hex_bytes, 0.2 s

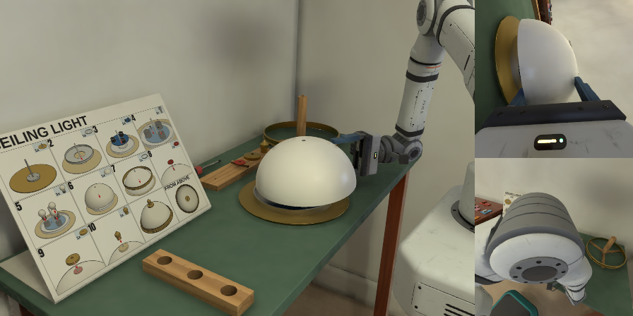R 245 406 1024, -93 0 -37, 0 -100 0, 83. Base. Camera 497, 0 37 93, 100 1 0

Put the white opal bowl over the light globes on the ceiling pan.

8007D484A7F180080545E800800800
